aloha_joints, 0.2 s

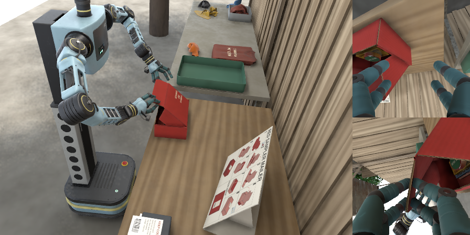R joints 54 68 -115 123 -97 -40 -25, 387 -92 987, 66 75 -7, -17 6 -98, 0, tips 19 -5 129, 19 7 131, -19 4 130, -19 -8 131. L joints 19 76 -63 136 4 -43 -30, 408 190 938, 67 -28 -69, 44 90 7, 69, tips 19 43 131, 19 -43 131, -19 -43 131, -19 43 131. Torso joints 793. Base. Camera 528 -1197 1770, -2 78 -62, 100 7 6
[0.337, 1.322, -1.107, 2.376, 0.071, -0.752, -0.524, 0.62, 0.019, 0.043, 0.131, 0.019, -0.043, 0.131, -0.019, -0.043, 0.131, -0.019, 0.043, 0.131, 0.947, 1.187, -2.007, 2.142, -1.700, -0.701, -0.428, 0.00, 0.019, -0.005, 0.129, 0.019, 0.007, 0.131, -0.019, 0.004, 0.130, -0.019, -0.008, 0.131, 0.793, 0.000, 0.000, 0.000]

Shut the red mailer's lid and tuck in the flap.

[0.648, 1.303, -1.133, 2.256, 0.830, -0.793, -1.236, 0.62, 0.019, 0.043, 0.131, 0.019, -0.043, 0.131, -0.019, -0.043, 0.131, -0.019, 0.043, 0.131, 0.924, 1.124, -2.038, 2.054, -1.766, -0.791, -0.655, 0.01, 0.019, 0.015, 0.117, 0.019, -0.027, 0.106, -0.019, -0.028, 0.107, -0.019, 0.027, 0.104, 0.794, 0.000, 0.000, 0.000]
